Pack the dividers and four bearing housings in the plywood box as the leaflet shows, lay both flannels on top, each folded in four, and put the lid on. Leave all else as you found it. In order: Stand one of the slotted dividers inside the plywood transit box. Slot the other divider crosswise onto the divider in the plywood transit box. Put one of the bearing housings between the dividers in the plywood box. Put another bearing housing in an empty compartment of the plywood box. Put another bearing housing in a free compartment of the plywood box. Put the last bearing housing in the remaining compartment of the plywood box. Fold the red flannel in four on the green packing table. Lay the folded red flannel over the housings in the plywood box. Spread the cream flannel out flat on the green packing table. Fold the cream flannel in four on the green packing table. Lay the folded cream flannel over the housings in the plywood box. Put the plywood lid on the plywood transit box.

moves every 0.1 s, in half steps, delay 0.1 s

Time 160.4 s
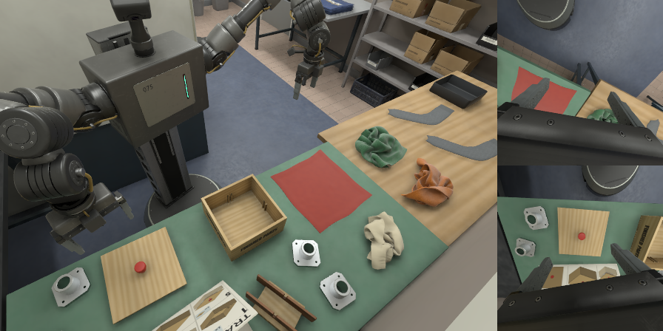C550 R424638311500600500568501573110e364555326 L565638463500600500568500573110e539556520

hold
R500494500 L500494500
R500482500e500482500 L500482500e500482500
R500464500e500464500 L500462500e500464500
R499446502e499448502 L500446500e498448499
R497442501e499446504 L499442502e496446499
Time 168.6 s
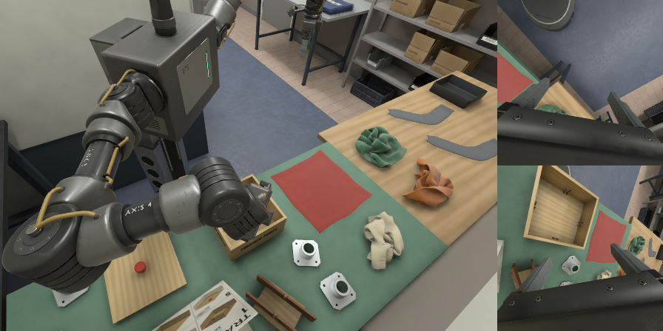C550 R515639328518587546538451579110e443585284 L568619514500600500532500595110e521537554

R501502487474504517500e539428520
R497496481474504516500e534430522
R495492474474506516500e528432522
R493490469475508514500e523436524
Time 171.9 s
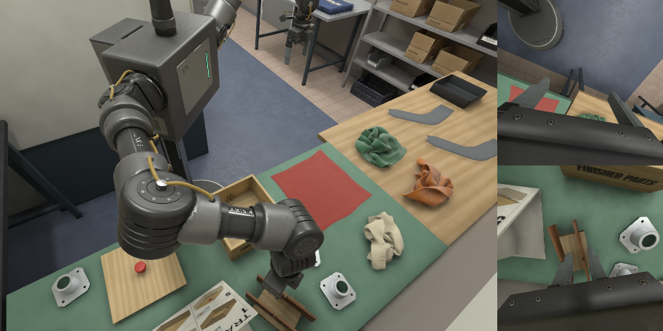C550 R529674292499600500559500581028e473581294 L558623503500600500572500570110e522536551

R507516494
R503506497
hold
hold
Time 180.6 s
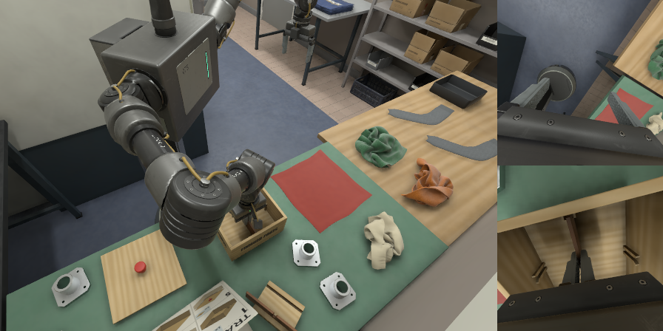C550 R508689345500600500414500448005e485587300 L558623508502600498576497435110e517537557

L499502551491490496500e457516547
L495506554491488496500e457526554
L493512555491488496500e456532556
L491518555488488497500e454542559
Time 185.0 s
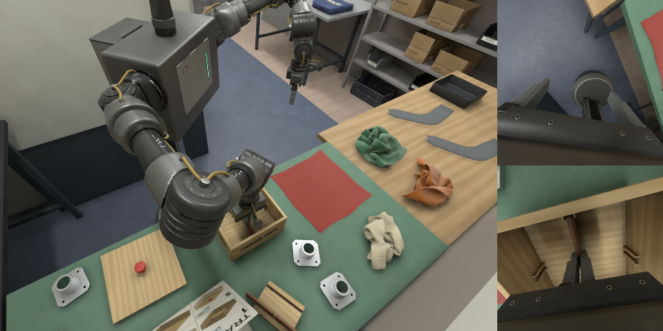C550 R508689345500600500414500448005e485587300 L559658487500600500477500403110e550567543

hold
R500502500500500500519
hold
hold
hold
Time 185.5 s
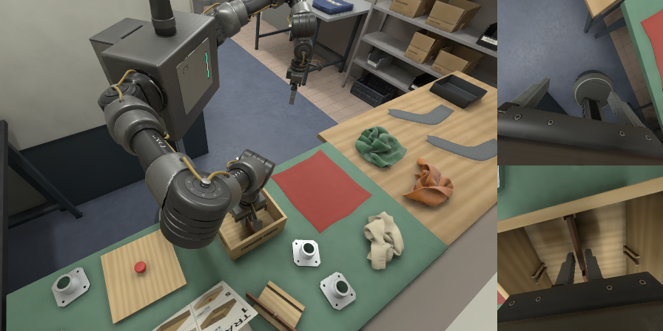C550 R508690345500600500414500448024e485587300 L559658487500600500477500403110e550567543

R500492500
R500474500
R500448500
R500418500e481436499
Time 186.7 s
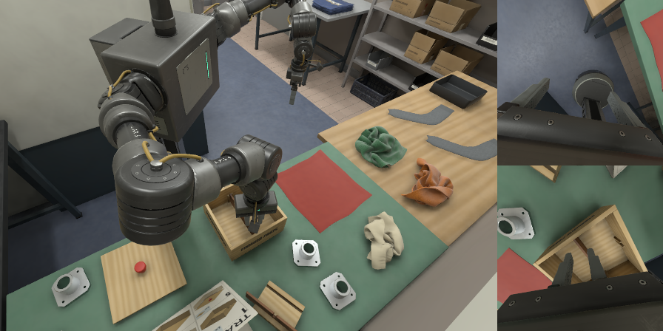C550 R513668333500600500400500491028e473573296 L559658486500600500477500403110e550567543

R524502441500564500500
R524502441500564500500
R524504441500564500500e491506494
R523504443498564499500e493506495
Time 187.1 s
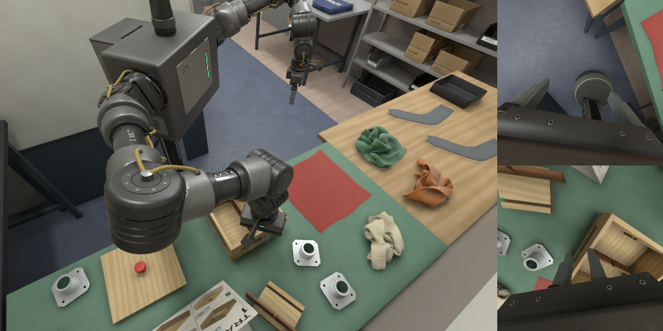C550 R518669321500600501407500538028e469575293 L559658487500600500477500403110e550567543

R523504443498566499500e495508496
R523504443500566500500e499510497
R522506440500566500500
R524508436500564500500
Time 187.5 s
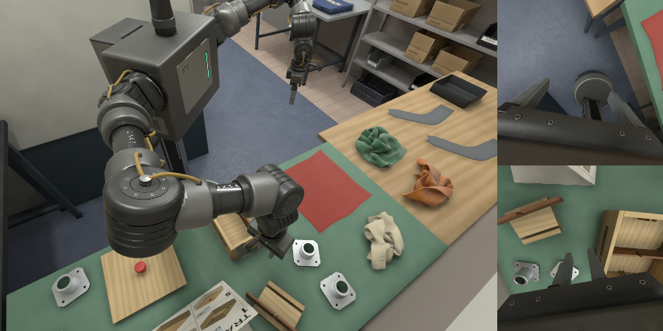C550 R522669311500600501427499569028e469577293 L559658487500600500477500403110e550567543

R524510436500564500500
R523512438500564500500
R523514438500564500500
R520514439499564502500
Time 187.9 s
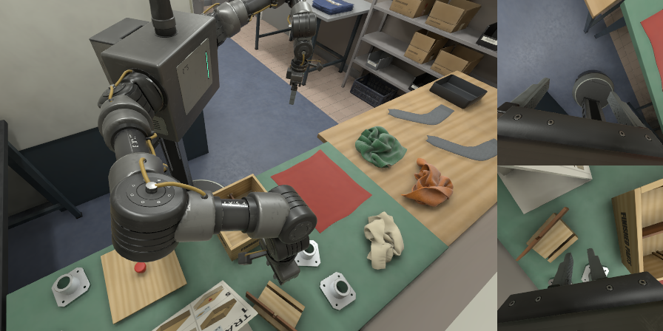C550 R527672298500600501467499594028e470581293 L559658487500600500477500403110e550567543

R519514443499564502500
R518514445498566499500e517512507
R515514446498564499500e515514506
R515516441498564499500
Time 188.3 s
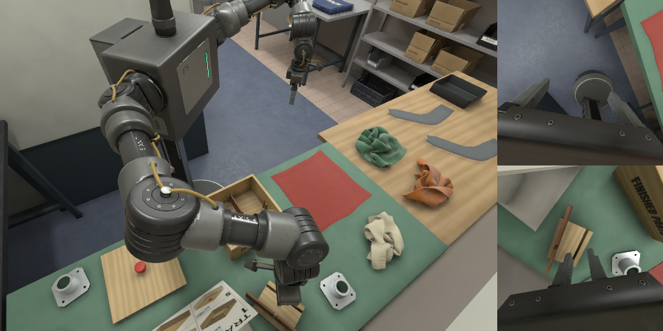C550 R530674287500600501509499600028e474584294 L559658487500600500477500403110e550567543

R512518438500564500500
R510520437500562500500
R506520442500556500500
R505516455500544500500
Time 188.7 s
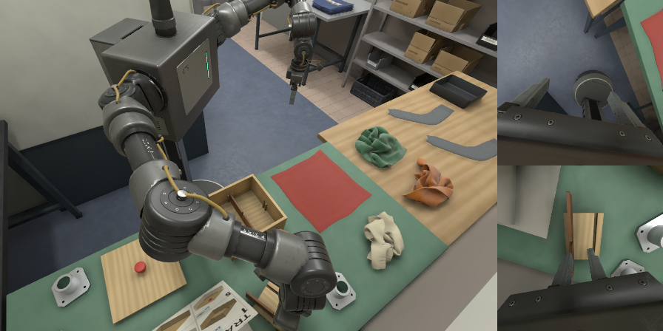C550 R532678277500600501543499590028e477588295 L559658487500600500477500403110e550567543

R503510471500530500500
R502504486
R500500496498504499500
hold
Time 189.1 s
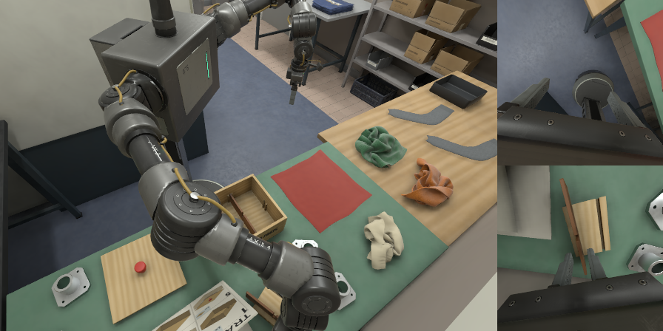C550 R533679272500600501558499581028e480591297 L559658487500600500477500403110e550567543

hold
R500500500500500500500
hold
hold
R499512502
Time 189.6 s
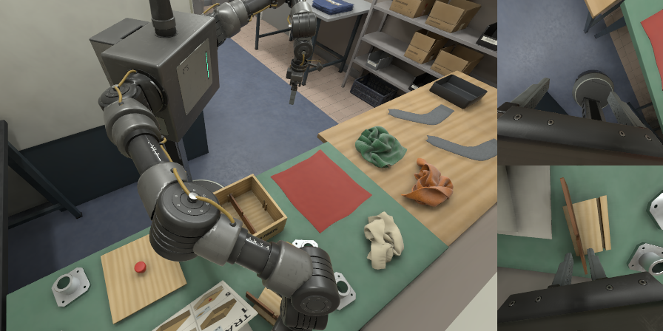C550 R533679271500600501559499581028e480591297 L559658487500600500477500403110e550567543

R499526502
R497540503
R499544502500502500500
R499540502
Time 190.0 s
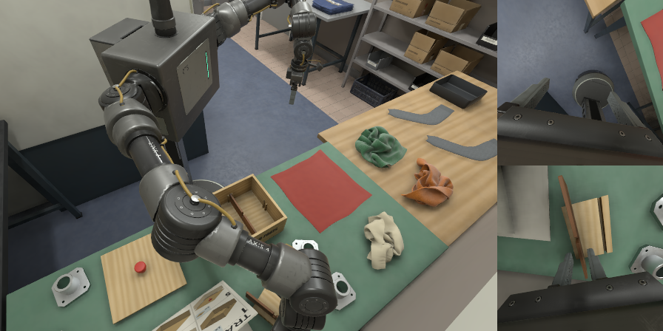C550 R532684272500600501558500581028e481595297 L559658487500600500477500403110e550567543

R500528500
R497514501
R500504500
hold
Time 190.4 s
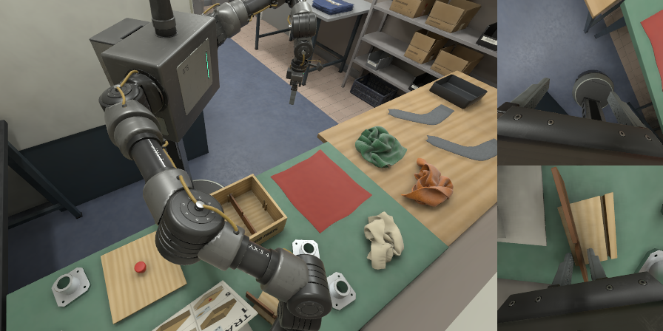C550 R532689272500600501559500581028e481598297 L559658487500600500477500403110e550567543

R500500500
hold
R500500500500500500472
hold
hold
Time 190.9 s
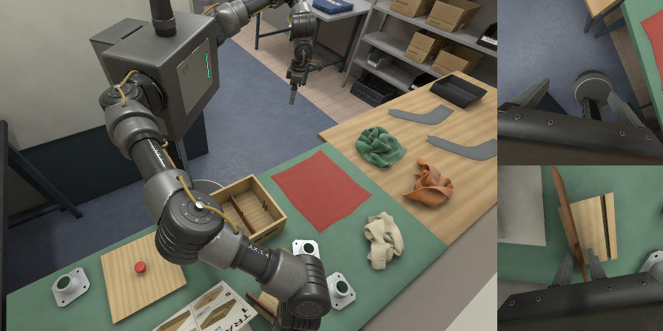C550 R532689272500600501559500581016e481598297 L559658487500600500477500403110e550567543

hold
hold
hold
R500490500 L498498488493500501460
R500470500 L498496469483500506460
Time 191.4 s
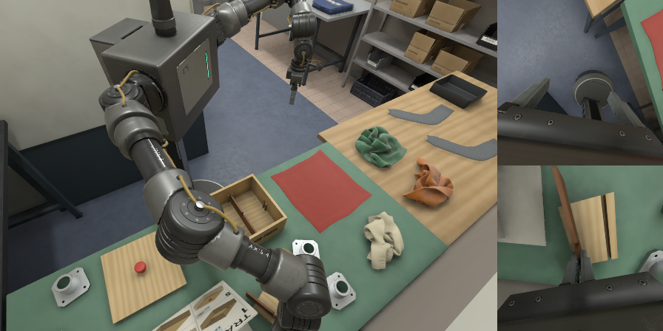C550 R532689272500600501559500581005e481597297 L559658486500600499477499403106e550567543

R499442504e489458491 L494490446466502510460
R500418511e482440491 L493486426454502514460
R500418526495490491500e455444478 L492480413442502515460
R506436543487474478500e419458461 L493480411439502516465
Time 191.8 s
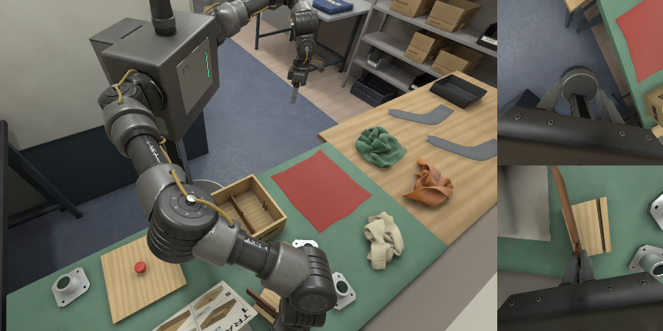C550 R533679273501600500559499581005e479591296 L558656476493597478477477405056e548570547

R508458561481460467500 L493476406438502516500
R511472574482456460500 L491472399439504516500
R513478581482456458500 L491470395439504516500
R516478584482456458500 L494470396439504518500e507558505
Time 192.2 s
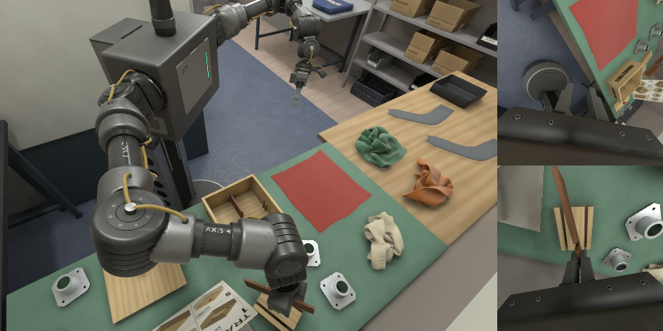C550 R535670286526596491535500594005e459586287 L557651456482578440480437425028e547583555

R515478586482454460500 L495470401439502518500e509560499
R514476588480454459500 L496468403439502518500
R512476587480454459500 L493468406439502516500
R510474588480456459500 L494466409438502516500
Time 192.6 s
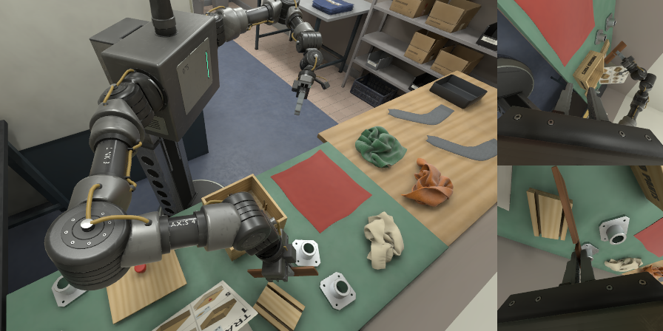C550 R537666300550586490510506599005e450588285 L556646440474552418487414450028e548591554

R510476588482456460500 L495468416439502516500
R511474591482454460500e457530494 L495470421441502517500
R511474591480454458500e459532494 L497474432448500516500
R509474590480454458500 L498480447461500512500
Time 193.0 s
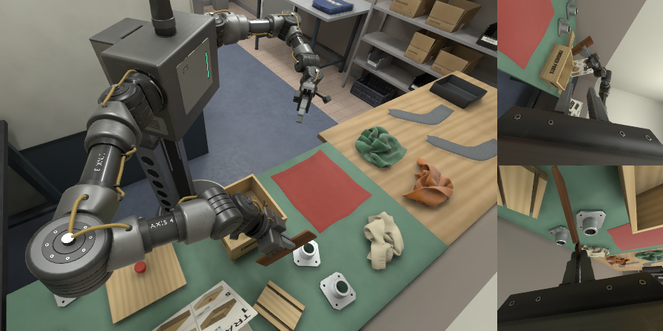C550 R539661317572569497485519597005e441593283 L556641424469516406496401485028e552607548

R507474589480456458500 L498486469475500507500
R506474591480454459500 L498494484
R506472593480454459500 L500496496496500500500
R505472595480454458500 L500500500
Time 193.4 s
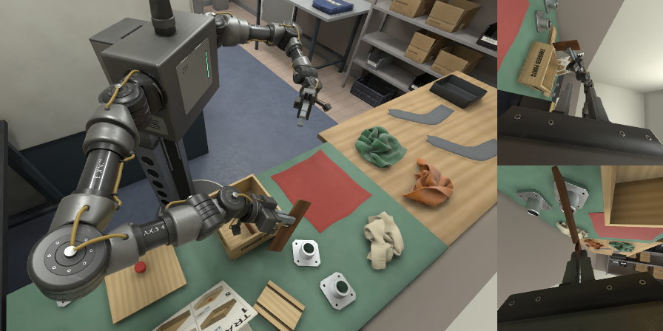C550 R541656336587547515464541584005e436602282 L555638419469500405500400500028e553616543

R504472597480456458500
R503472600479456457500e530538506
R502470602479454457500
R501472604479454457500
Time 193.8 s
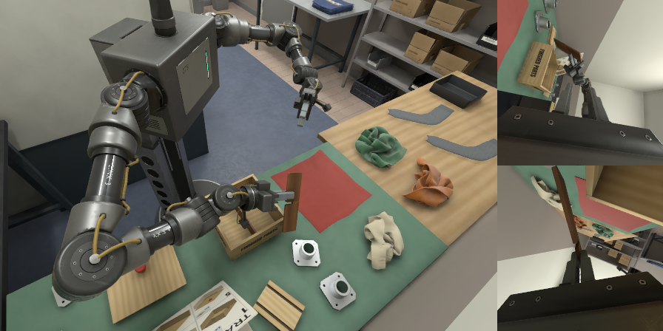C550 R541651352590529533456559568005e439608283 L555638419469500405500400500028e553616543

R501472600480456459500
R497476592480456459500
R495476587480456459500
R496478585480456459500e552512515
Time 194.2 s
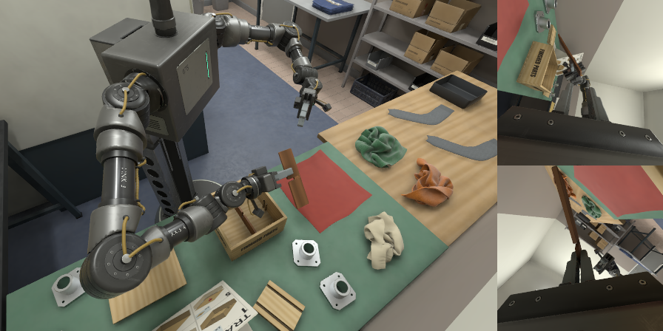C550 R541646372581510558459580543005e449615286 L555638419469500405500400500028e553616543

R495478587480456459500e560506518
R494478588480454459500
R492478589480454459500
R491478591480454459500
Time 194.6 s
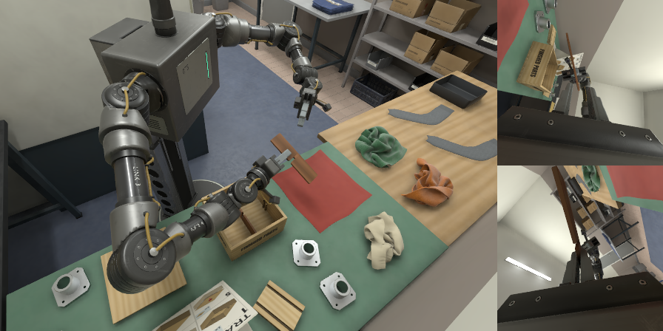C550 R540642388562500578473594522005e460616289 L555638419469500405500400500028e553616543

R493480588479456461500
R493482586479458461500e580480532
R493486571483466467500
R493490553488474476500
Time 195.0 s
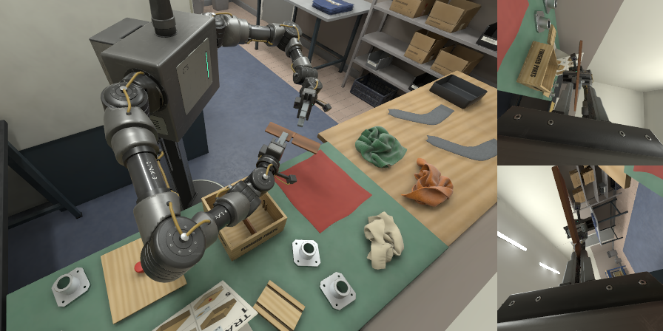C550 R539639402541498591491599506005e471615294 L555638419469500405500400500028e553616543

R495494533493484486500
R496496516497492492500
R499498504
hold
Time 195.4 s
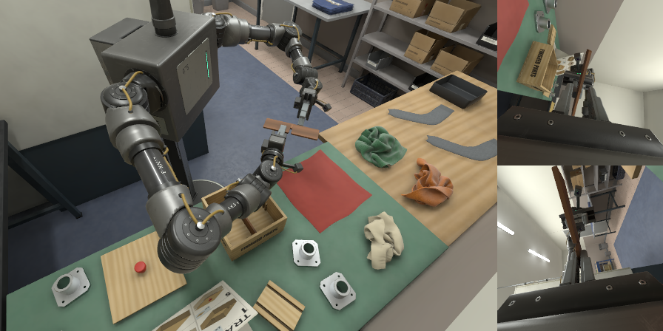C550 R538638408532499595500600501005e478613297 L555638419469500405500400500028e553616543

hold
L493498484
L487496467
L481496447e519502458
L479496440
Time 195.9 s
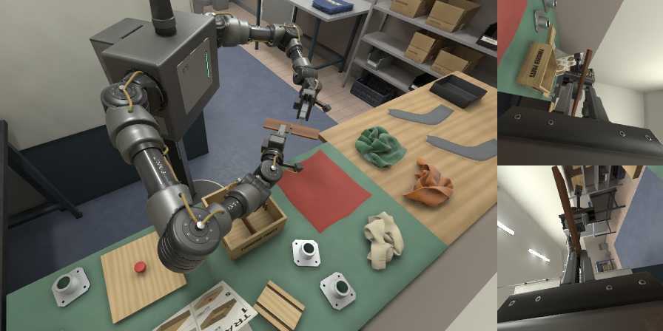C550 R539637408532499595500600501005e479613297 L554638416468500405500400500028e554617541

L481496447
L487496462
L492498482
hold
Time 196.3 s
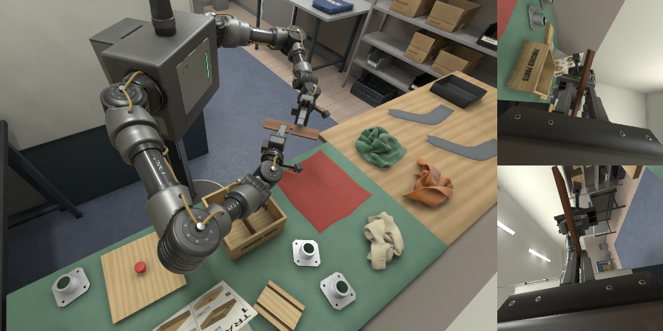C550 R539637408532499595500600501005e478613297 L551637406468500405500400500028e557618532

hold
L500500500500500500472
hold
hold
hold
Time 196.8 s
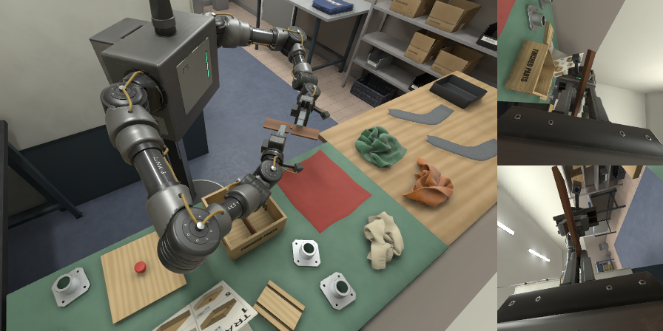C550 R539637408532499595500600501005e478613297 L551638406469500405500400500028e557618532

hold
hold
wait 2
R500500500500500500523
hold
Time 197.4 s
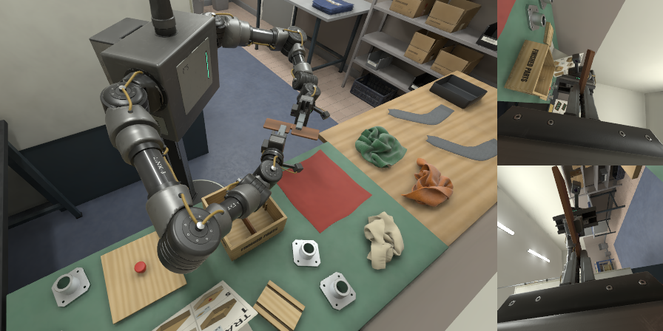C550 R539638408532499595500600501005e478613297 L551638406469500405500400500005e557618532

hold
hold
hold
hold
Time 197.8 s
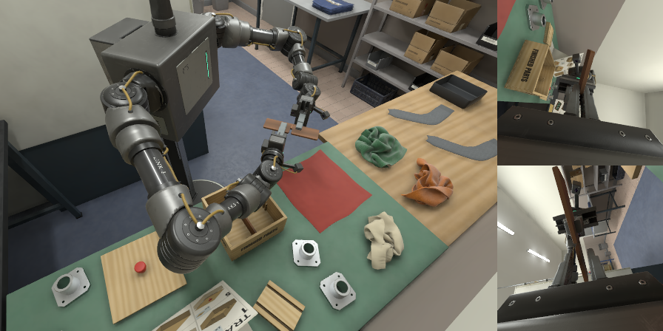C550 R539638408532499595500600501028e478613297 L551638406469500405500400500005e557618532

R497500492 L503498510
R493500480 L507498525
R488500465 L511498537
R484498455 L511500537
R484500455 L508500527
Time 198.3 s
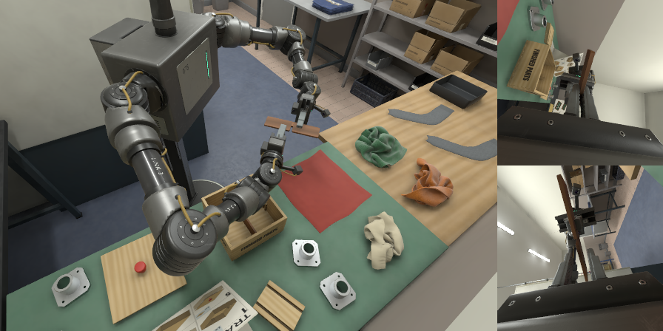C550 R537638404532499595500600501028e474612294 L552637410469500405500400500005e556617537

R487500462
R492500477
L500500500
R499500497
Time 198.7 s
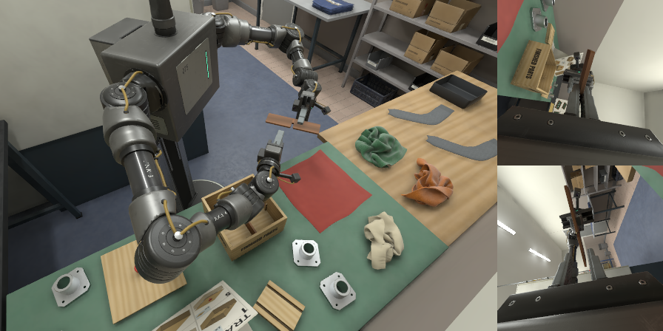C550 R535637397532499595500600501028e469611292 L553637412469500405500400500005e555617538

hold
hold
hold
B508500496
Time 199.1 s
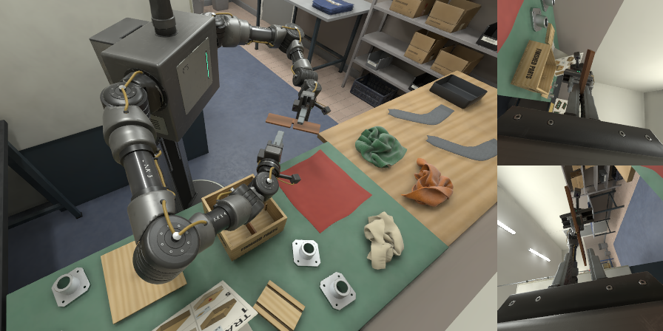C550 R535638397532499595500600501028e469611292 L553637413469500405500400500005e555617538

B521500490
B536499483
B548499478
B558499475
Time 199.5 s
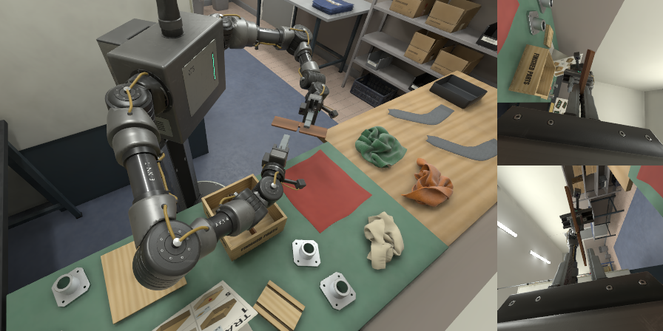C550 R544637388537499593500600501028e473611286 L563637403464500407500400500005e571617528

B563499472
B563499470
R496498500 B560499469
B552499474
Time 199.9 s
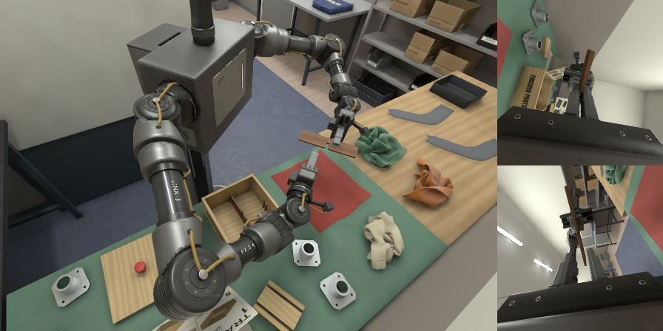C550 R562638373543499590500600501028e482611277 L581638385457500410500400500005e594617512

B540499479
B527500486
R495496507 B512500494
B502500492
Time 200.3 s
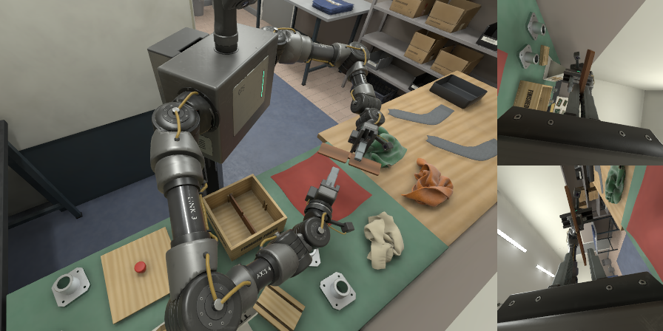C550 R572638360547499588500600501028e489611268 L593638372453500412500400500005e616617496

B497500482
R496498500 B495500467
B494500455
R499502493 L499500493 B494500444
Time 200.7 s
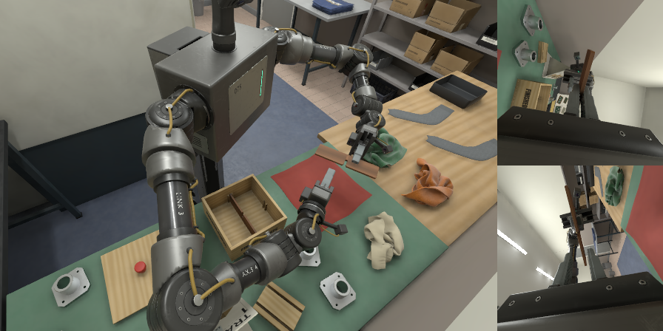C550 R567637357552499585500600501028e481611268 L588637367448500415500400500005e617617491

R497500497 B493500435
B492501427
B490501423
B490501419
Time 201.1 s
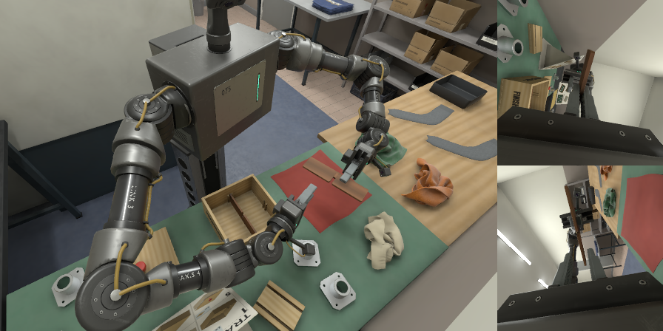C550 R547638341570499572500600501028e442611274 L570637347431500428500400500005e626617459

R498500499 L498500499 B490501418
B490501419
B490501422
B491501428
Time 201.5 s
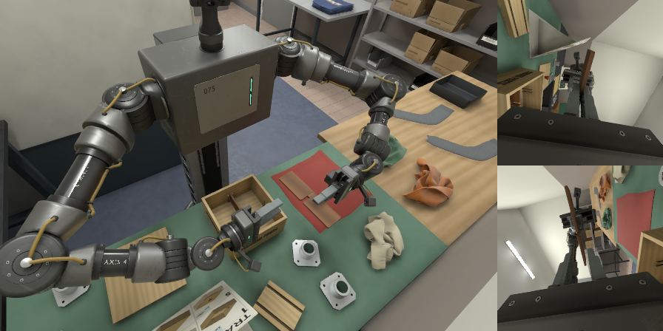C550 R526638331583499556500600501028e414611285 L549638332418500443500400500005e627617434

B492501435
B493500444
B495500455
R504500501 L504500501 B496500467
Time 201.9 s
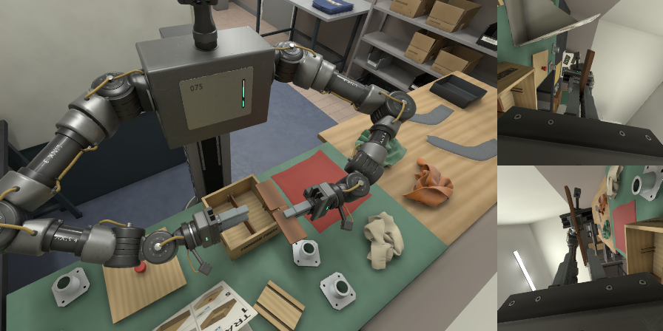C550 R505638326591499541501600501028e386611302 L529637323409500459500400500005e624617408

B498500480
hold
R504498501 L504500501
L504500501
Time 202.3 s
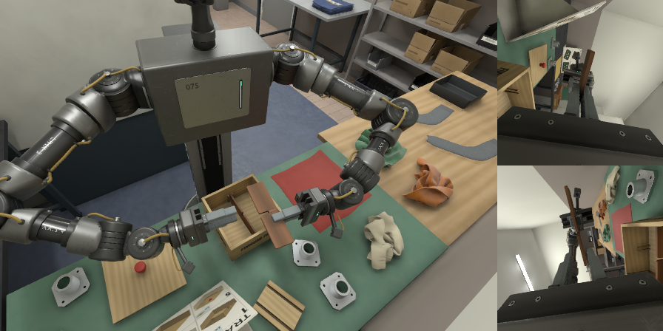C550 R500638325593499536501600501028e377611308 L524637321407500463500400500005e621617399

R502500501
hold
hold
hold
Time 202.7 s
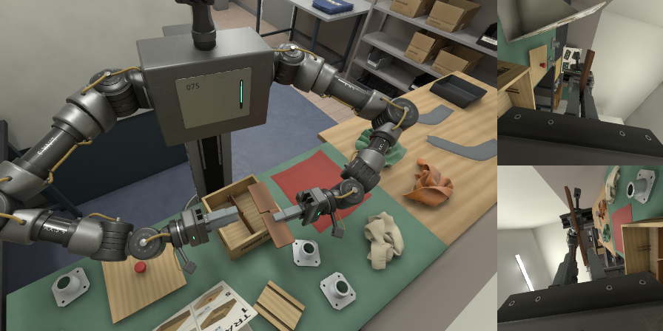C550 R501638325593499536501600501028e377611308 L524637321407500463500400500005e622617400

R493502495496500511500 L498506506510492496500
R485504490490500526500 L494512510521484491500
R474504485484500541500 L488520519535474484500
R466508482479500552500 L484524524542468480500
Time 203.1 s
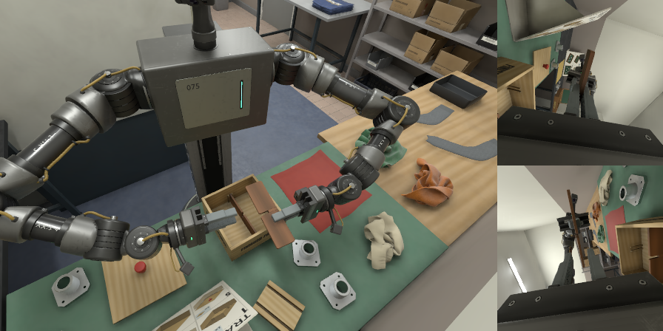C550 R499638324593510536491600497028e376608308 L523639322410507458497400492005e623616401

R463510479478500556500 L485528526546464478500
R462510476476500559500e513392501 L488528525548462476500
R458510475478500560500e519388501 L488528525548464476500
R454508470476500559500 L487528527550464477500
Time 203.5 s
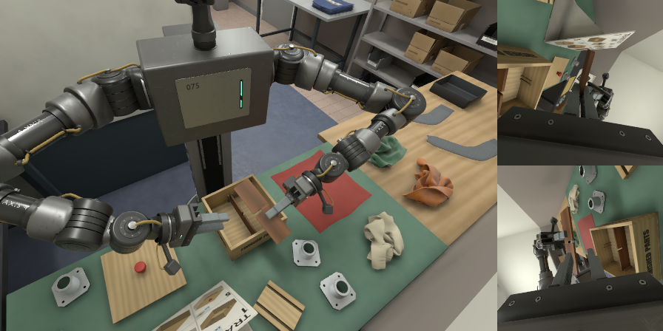C550 R492640320583546532457589484028e374590309 L520644327424533445489409461005e624609402

R451506472476500559500 L485532531548464476500
R451504472476498559500 L484532534548462476500e443394406
R451504472478498560500 L485530537548462476500e420372394
R449504471478500560500 L488528536548462476500e392354389
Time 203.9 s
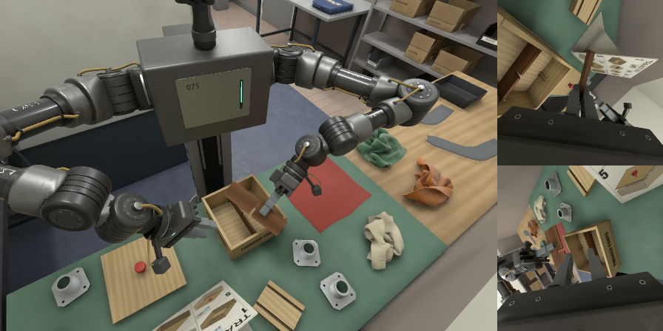C550 R483641314559577523428564472028e381571309 L518650333444560444490427432005e618595390

R451502472476500559500 L487528538550462477500
R452500474476500559500 L486530540551462475500
R454498475477500557500 L488528540551462475500
R458498476481500553500e602432520 L491526539550462477500
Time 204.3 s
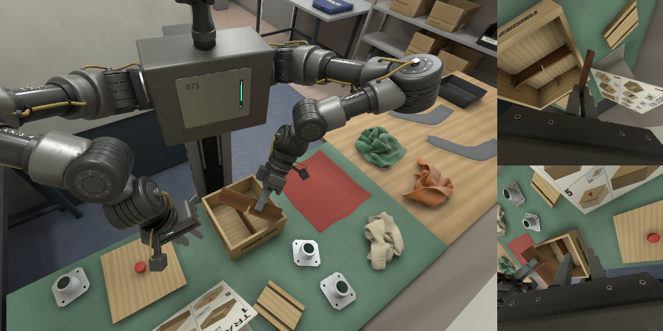C550 R473641308522597508409523465028e400550312 L515656341470586458501456410005e590565367

R467498480485500542500 L489522539550462477500
R479500487490500530500 L488522540548462478500
R488500493493500517500 L486520540546464478500
L484518539545466479500
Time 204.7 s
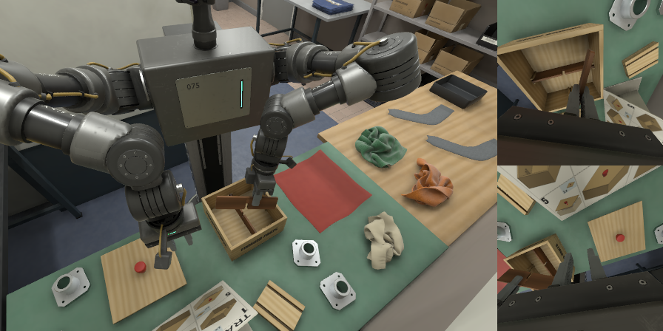C550 R468641305501600500407501464028e412543314 L513660348490598482519484403005e569555361

L487514532536472485500
L491510522525480491500
L497506512513490494500
hold
